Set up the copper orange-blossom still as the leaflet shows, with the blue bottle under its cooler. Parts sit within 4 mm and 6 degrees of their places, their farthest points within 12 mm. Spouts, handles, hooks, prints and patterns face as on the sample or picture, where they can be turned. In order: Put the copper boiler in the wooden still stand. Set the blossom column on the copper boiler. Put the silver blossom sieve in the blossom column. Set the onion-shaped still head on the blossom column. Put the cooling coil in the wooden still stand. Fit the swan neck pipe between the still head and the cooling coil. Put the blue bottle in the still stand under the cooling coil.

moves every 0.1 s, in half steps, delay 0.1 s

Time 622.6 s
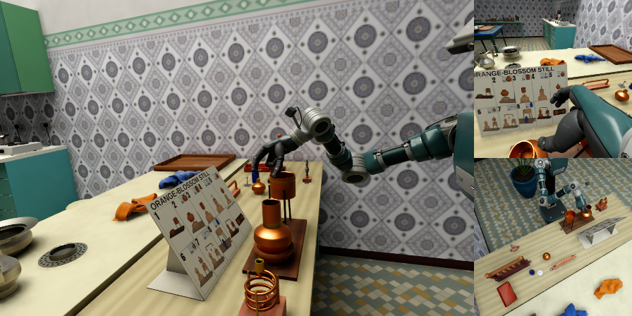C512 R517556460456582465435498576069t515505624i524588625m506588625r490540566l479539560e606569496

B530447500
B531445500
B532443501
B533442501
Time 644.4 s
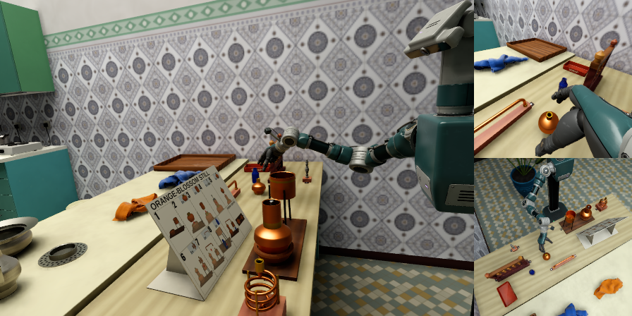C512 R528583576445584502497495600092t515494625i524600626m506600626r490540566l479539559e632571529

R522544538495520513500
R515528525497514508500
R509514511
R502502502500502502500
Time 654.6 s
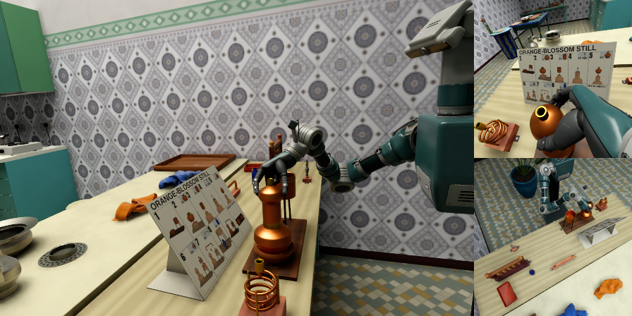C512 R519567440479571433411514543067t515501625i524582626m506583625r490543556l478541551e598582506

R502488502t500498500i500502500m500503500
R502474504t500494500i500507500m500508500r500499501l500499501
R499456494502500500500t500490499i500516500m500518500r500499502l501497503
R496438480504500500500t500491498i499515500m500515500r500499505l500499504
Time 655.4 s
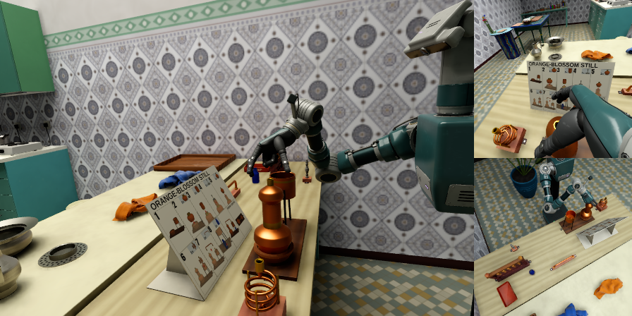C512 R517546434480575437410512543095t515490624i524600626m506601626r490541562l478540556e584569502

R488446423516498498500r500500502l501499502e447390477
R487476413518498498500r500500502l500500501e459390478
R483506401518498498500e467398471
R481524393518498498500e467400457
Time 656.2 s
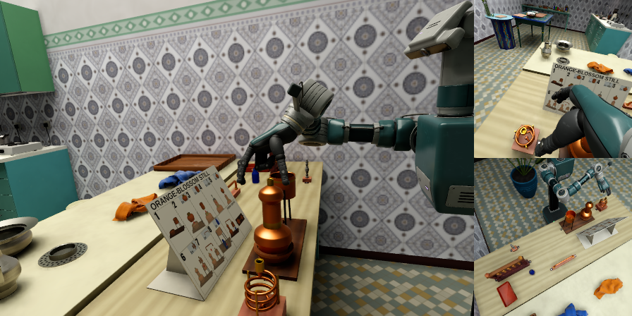C512 R510544395484589458410504543092t515493625i524600626m506601626r490540566l479539559e565530482

R491556435512500499500e492448445
R494576464506500499500e499470472
R497590488e499496494
R502594500e496526502
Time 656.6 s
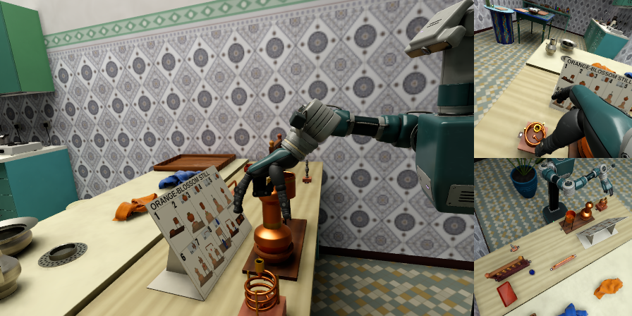C512 R508558383484593466410500543092t515493625i524600626m506601626r490540566l479539559e562519469

R504578502e495546507
R504556500500500500500e494548501
R504528500e498524502
Re500506502
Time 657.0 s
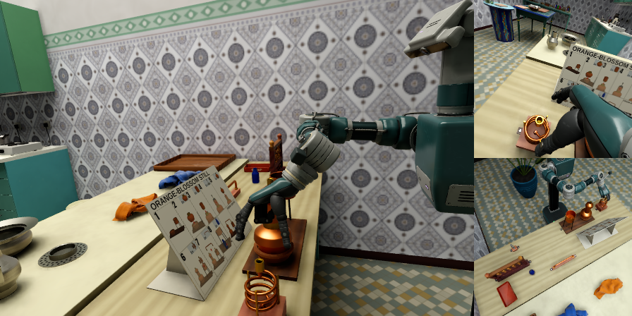C512 R508573384484593466410500543092t515493625i524600626m506601626r490540566l479539559e562526470

R502498500
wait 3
R502500500
hold
hold
R497512494t500504500i500495500m500495500
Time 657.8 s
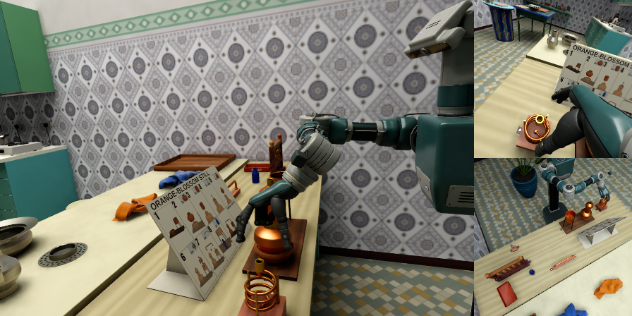C512 R508573384484593466410500543092t515493625i524600626m506601626r490540566l479539559e562527470

R495526488t500510500i500490500m500490500
R492538483t500510500i500489500m500489500
R490540483t500509500i500490500m500489500
R494536485t500509500i500490500m500488500
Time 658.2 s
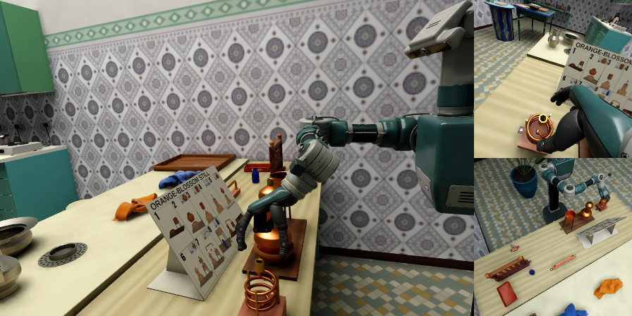C512 R507578382484593466410500543075t515502625i523591626m506592626r490540566l479539559e561530468

R497526488t500510500i500490500m500488500
R499516494t500509500i500490500m500488500
Rt500509500i500489500m500495500
Rt500509500i500495500m500494500
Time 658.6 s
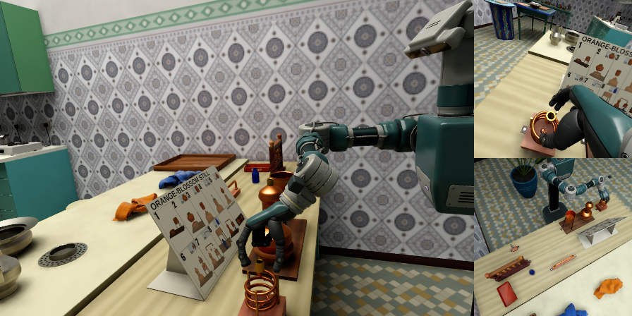C512 R505584379484593466410500543049t515513625i523578626m506576626r490540566l479539559e560534465

Rt500499499m500498499
Rt500507499i500494499m500492499r500500499l500500499
Rt500502500i500495500m501497500r499500500l500500501
Rt500505500i500494500m501496500
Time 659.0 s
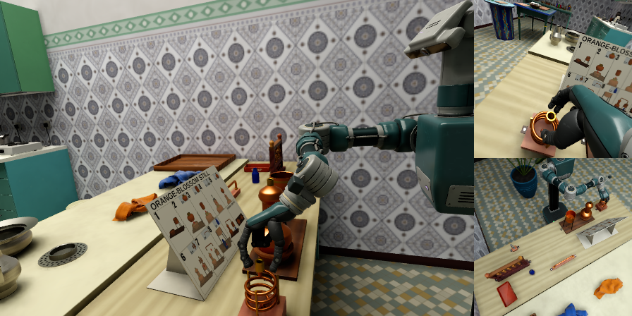C512 R505584379484593466410500543040t515517624i523573626m506572625r490540566l479539559e560534465

Rt500504500i500495500m500496500
Rt500505500i500494500m500495500
Rt500505500i500494500m500495500
Rt500505500i500494500m500495500l501500500
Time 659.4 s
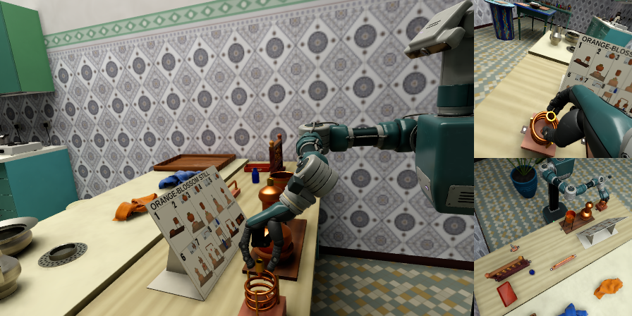C512 R505584379484593466410500543027t515524624i523565626m506566625r490540566l478539560e560534465

Rt500505500i500494500m500495500
Rt500505500m500495500
Rt500505500i500500499m500495500
Rt499500500m500495500
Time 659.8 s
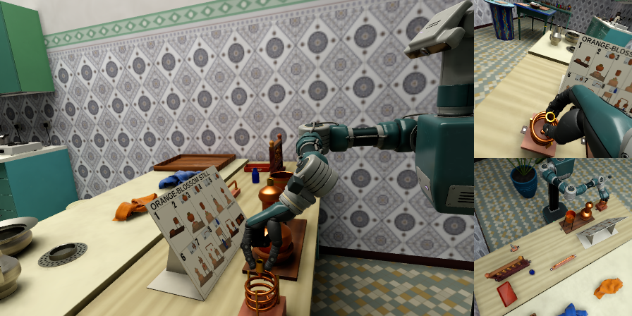C512 R505584379484593466410500543015t515530625i524559626m506560625r490540566l479539560e560534465

Rm500497500
Rt500508498i499493499m500497499r500500499l500500499
Rt501515496i499491498m499496497r500500497l500500497
Rt501513497i499493499l501500497
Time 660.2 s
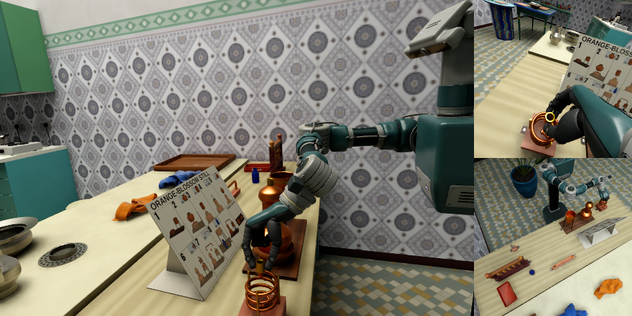C512 R505584379484593466410500543015t515529625i524560625m507558626r490540566l479539560e560534465

R502498498t502513496i499493498r500500497
R502486498m500496498r500500497l501501497
R502474498i498492497
R502462500t503513496i498491497m500495498r500500497e500508504
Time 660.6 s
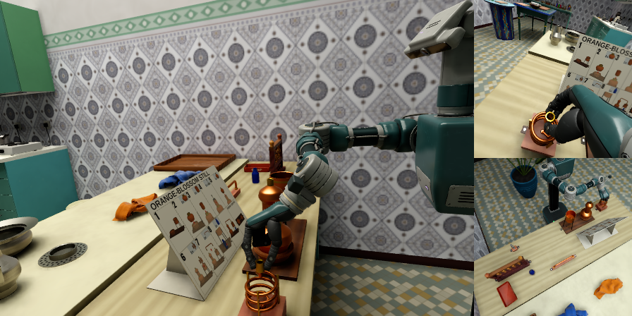C512 R505583379484593466410500543012t514532624i524559626m506558625r490540563l479539556e560533465

R504458502t503515496i498490497m500494498r500501497l500500498
R502460502t503516495i498490496m500493497l500500498
R502462500t503517495r500501497l500500498
R502476498i498489496r500501497l500501498
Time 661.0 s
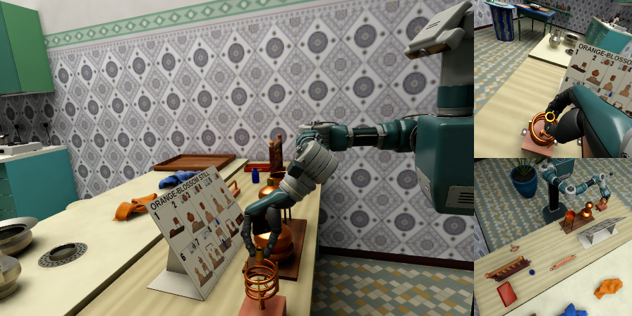C512 R505576379484593466410500543012t514532624i524559626m506558625r490541559l479540554e560533465

R502490500t504517495
hold
hold
R501482514r500501499l500501499
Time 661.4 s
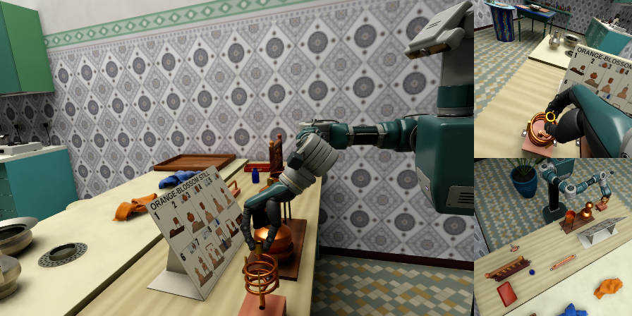C512 R505573379484593466410500543011t514532624i525558626m506558625r490542557l478541552e560531465

R499466532
R496446555500502502500e511456543
R495434567e518434554
R496422573500504500500e522438556
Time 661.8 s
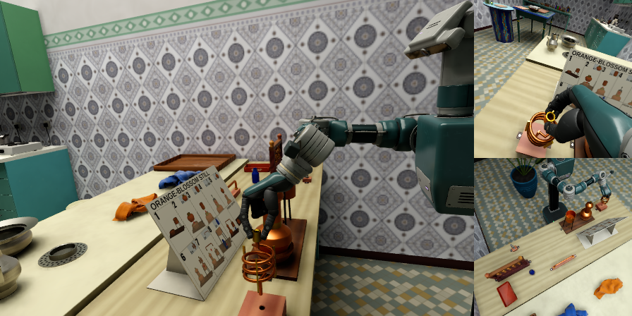C512 R504567385484593466410500543011t515532624i525559626m506558625r490542556l478542551e562527470

R500422574e524456556
R502422574502502500500e526464556
R502422574502502500500e528466551
R504422572502504500500e529468549
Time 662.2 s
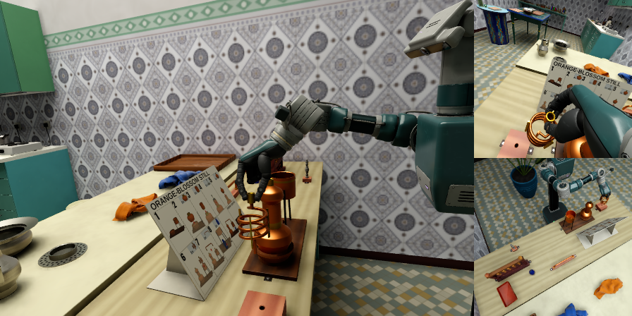C512 R504551402483593467411500545011t515532624i525559626m506558625r490543556l478542551e567516483

R508420572e531470547
R509420569e533470545
R512422571502502500500t505516494i497488495e535472543
R514426575502504502500e537474544
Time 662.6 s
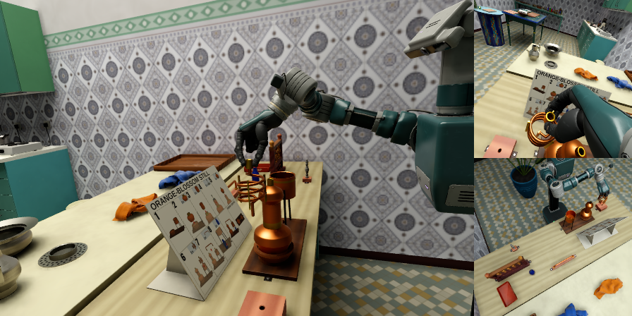C512 R505534417482593468412499547011t515532624i525559626m506558625r490543556l478542551e574509493

R518434578e539480546
R523446584502504500500e544488552
R528458590502504500500e548496555
R534480593502504500500e553508563
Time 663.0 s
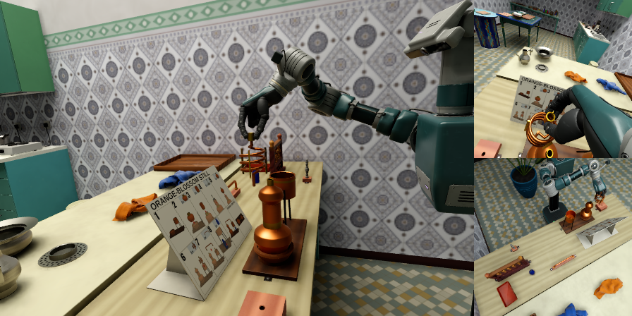C512 R508520435481593469413498549011t516532624i524558625m506557625r490543556l478542551e582505503

R538498594502504500500e557520566
R544512592502504500500e561526566
R548518589502504500500e567528563
R551520585502504500500e567542561
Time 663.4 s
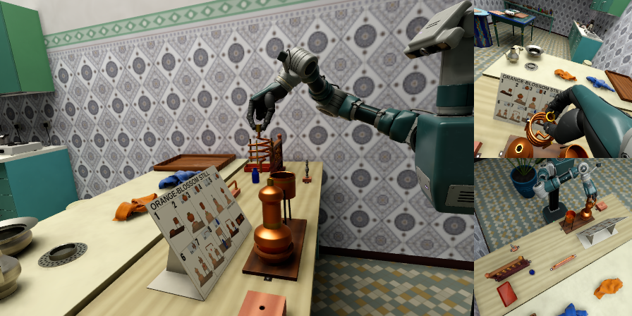C512 R516519456480594471414498552011t516532624i524558625m506557625r490543556l478542551e595508517

R555520585502504500500
R557520582502504500500t503517495m500495498
R561516578502504500500
R555514565
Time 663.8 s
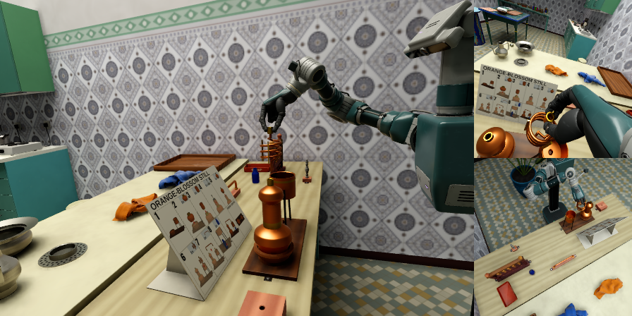C512 R527524475479594473416497554011t516532624i524558625m506557625r490543556l478542551e610516529

R544514550502502500500
R525518527
R511520509
R504514500
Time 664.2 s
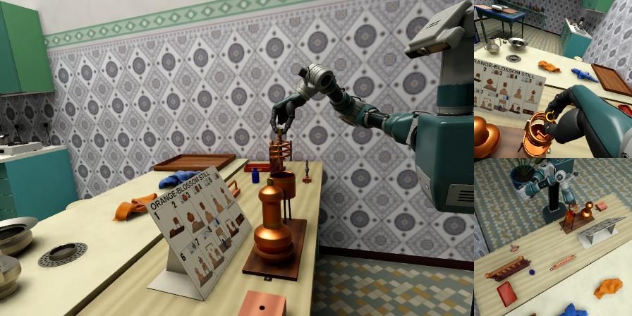C512 R536528486478594474417496556011t516532624i524558625m506557625r490543556l478542551e623521534

hold
hold
hold
hold
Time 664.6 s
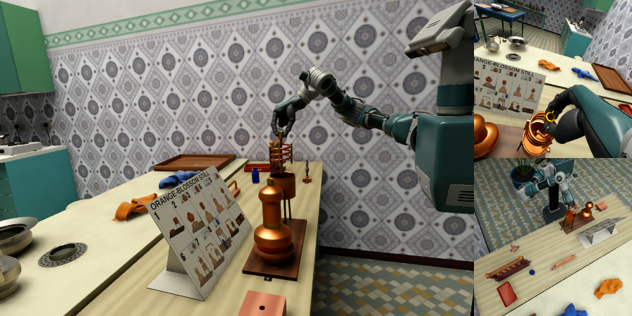C512 R537530487478594474417496555011t516532624i524558625m507557625r490543556l478542551e624522535

hold
R500496496
hold
hold
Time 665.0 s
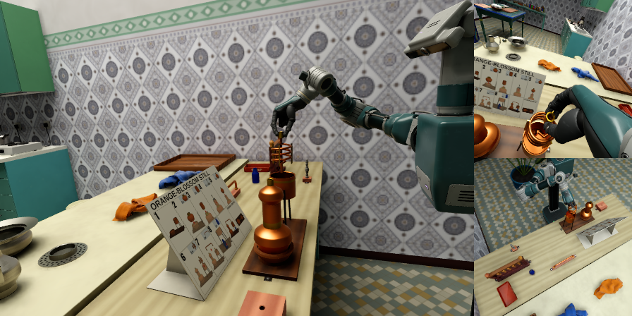C512 R537530487478594474417496556011t516532624i524558625m507557625r490543556l478542551e624522535

hold
R501506494508500497500
R501516490513500493500
R499532490511500493500t502516495i497487495e496500500
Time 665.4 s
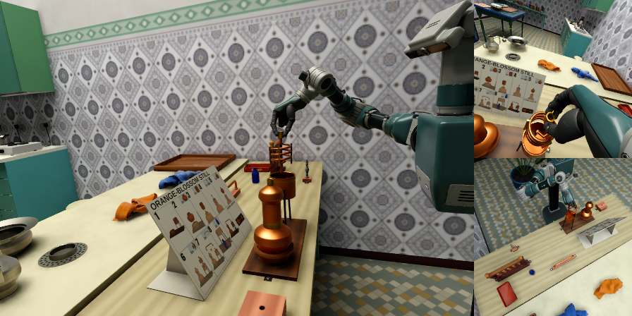C512 R537531486480595477417496555011t516532624i524558625m507557625r490543556l478542551e622521534

R500544496
R502550500
R504552500
R502550496
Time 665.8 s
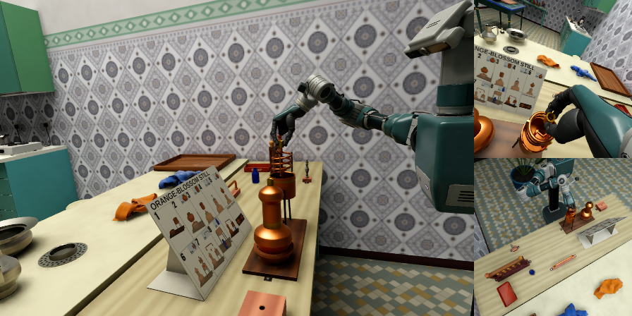C512 R536539486482596480417496555011t515532624i524558625m507557625r490543556l478542551e623524535

R502548496
R502540496
R502532498
R502528498
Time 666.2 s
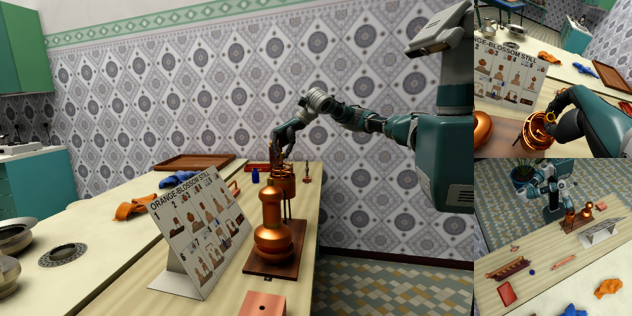C512 R536550486482596480417496555011t515531624i524558625m507557625r490543556l478542551e625528536

R502528498
R502524496
R500518496
hold
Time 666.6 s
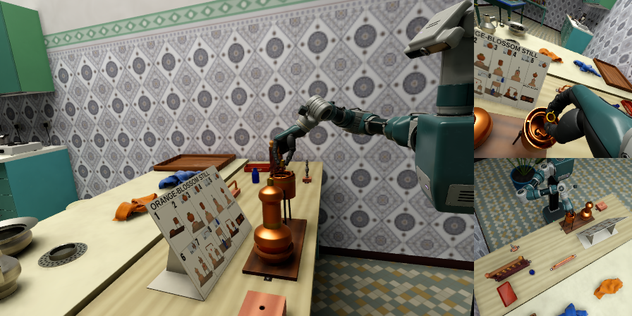C512 R537556486482596480417496555011t515531624i524558625m507557625r490543556l478542551e626531536

R502500498
Rt504516495m500495498
R502500498
Rt503512497i498491497m500497499
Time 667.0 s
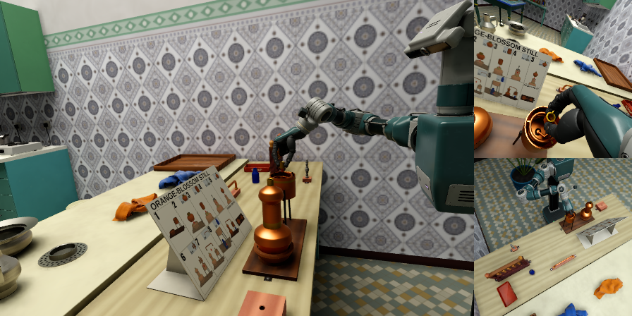C512 R536557486482596480417496555011t515531624i524558625m507557625r490543556l478542551e626532536

Rt501504499i499497499m500499499
Rt499500500i500501500m500501500
Rt499499500
R502496498t499498500i500501500m500502500
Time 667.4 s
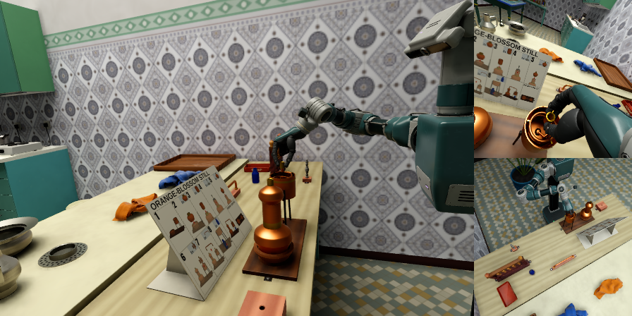C512 R536557486482596480417496555014t515530624i524560626m507558625r490543556l478542551e626532536

R502488498t500497500i500502500m500503500
R502476502t500494500i500507500m500508500r500499502l500499501
R494464515502498502500t500492500i499512499m500512500r500497503e510484503
R481460532506498503500t500495500i499509499r500498506l501498505
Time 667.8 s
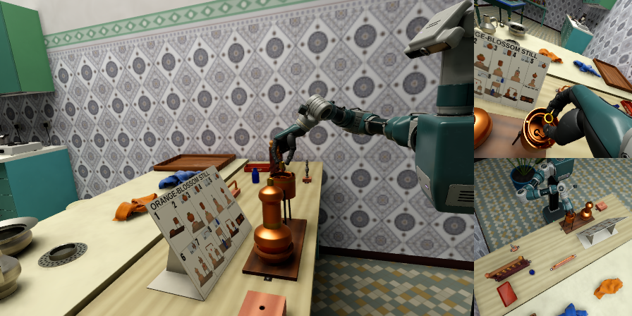C512 R536554487482596481417495555023t515526625i524564626m507564625r490542557l478541551e626531536

R467472550509496505500r500499504l501499504
R458494563509496507500i500501500r500500503l501499506
R453518573511496507500r500500502
R452536576513496507500r500500502l500499504
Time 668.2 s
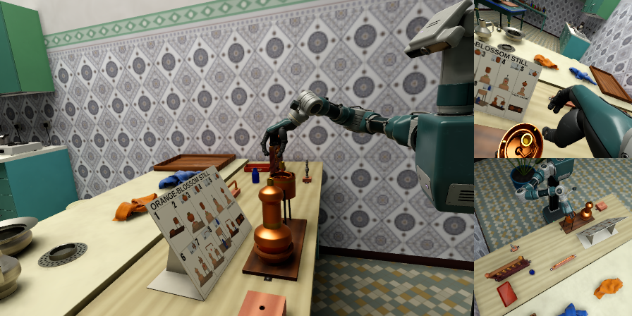C512 R529550499479597486415489552034t515522624i524571625m507572625r490540562l479540557e627529536

R450544576513494507500r500500502l500500502
R450548576511494509500m499500500r500500502
R452548576511496509500r500500502e500518500
R452548576513496509500r500500502e494512499
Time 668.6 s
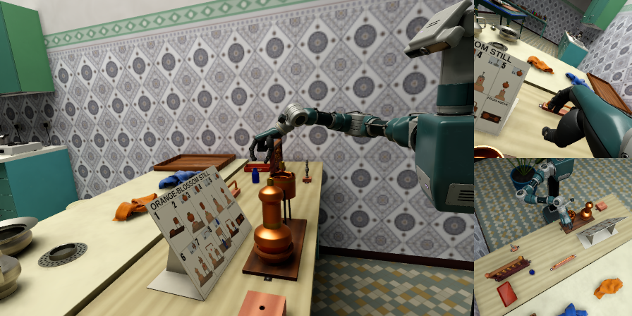C512 R518560516475597493414481547034t515522624i524571625m506572625r490540564l478539559e628534537

R452544574513496509500e490520497
R452546574511496507500e483520496
R450546574511496507500
R450546574513494509500
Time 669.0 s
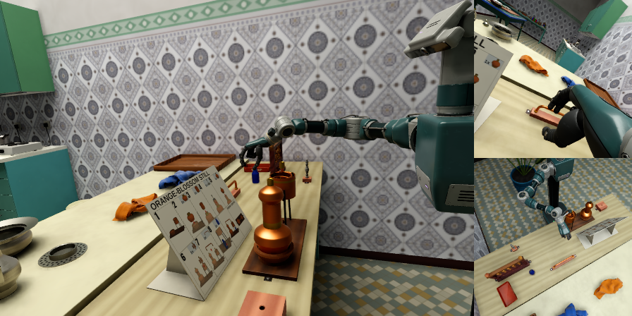C512 R507570533471596500414474543034t515522624i524571625m506572625r490540566l478539559e626538536

R450548574513494509500
R452548576511496509500
R450546574511496509500
R450546574513496509500
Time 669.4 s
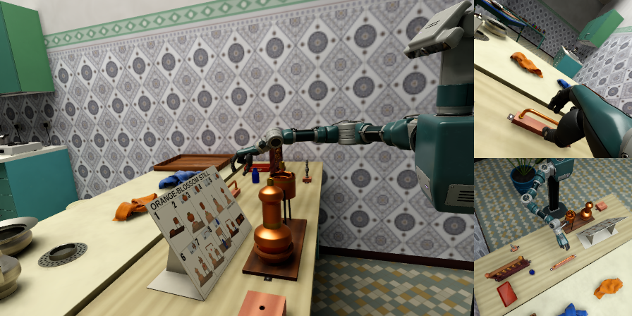C512 R497580550466594507413466537034t515522624i524571625m506572625r490540566l478539559e619542534

R451544572513496507500
R457542565511496507500
R465530550509496507500
R476520535507498505500
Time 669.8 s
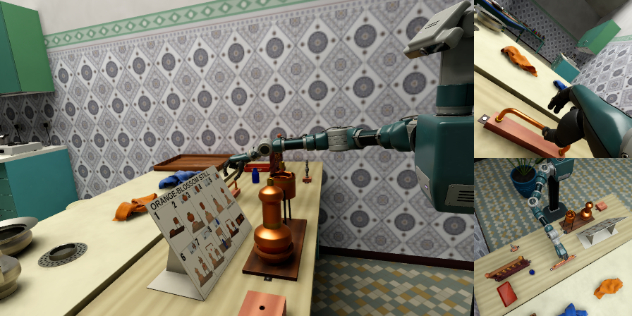C512 R486591567461591513414459530034t515522624i524571625m506572625r490540566l478539559e604548526

R488508515
hold
hold
R503498494
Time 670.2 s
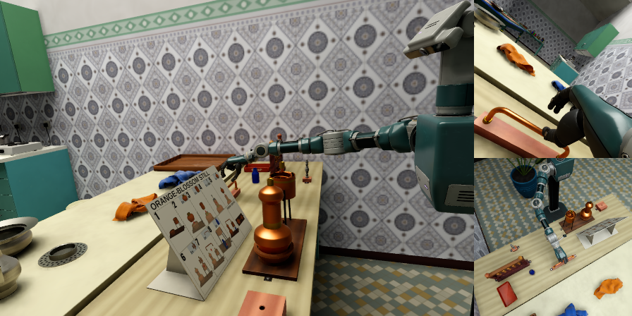C512 R484592569460591514414458529034t515522624i524571625m506572625r490540566l478539559e600550524

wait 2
R503498494
hold
R505498493
hold
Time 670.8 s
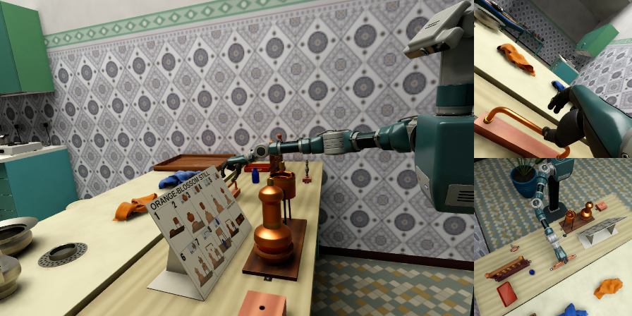C512 R484592569460591514414458529034t515522624i524571625m506572625r490540566l478539559e600550524

hold
hold
R503520494t500504500i500496500m500496500
R503542494t500505499i500499500m500498500
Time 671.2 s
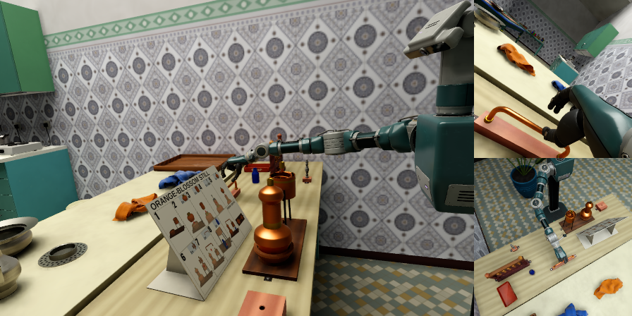C512 R484592569460591514414458529034t515522624i524571625m506572625r490540566l478539559e600550524

R504552496t500502500
R504542496t500502500i500499500m500499500
R504524496t501507499i500496500m500496499r500500498l501500499
Rt500499500i500500501m501500500r499500500l501500500
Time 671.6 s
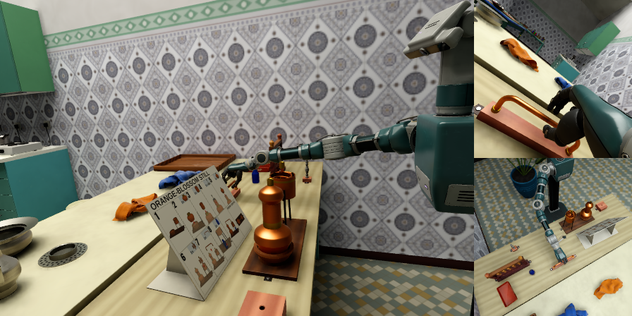C512 R484602569460591514414458529029t515526624i524570625m506569625r490540566l478539559e599555522

Rt500506499i500498500m500497500r500500499
R503496494t499497501i500499500m500500501r500500501
Ri500499500
Rm500501500
Rt500498500
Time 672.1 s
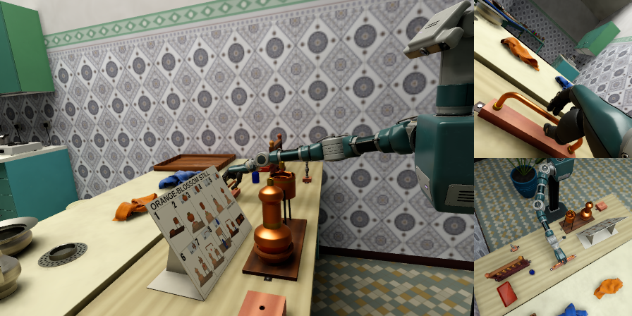C512 R485603569460591514414458529025t515527625i524567626m506567625r490540566l479539559e599556522

R504494496
hold
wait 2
Rt500505500i500494500m500495500
hold
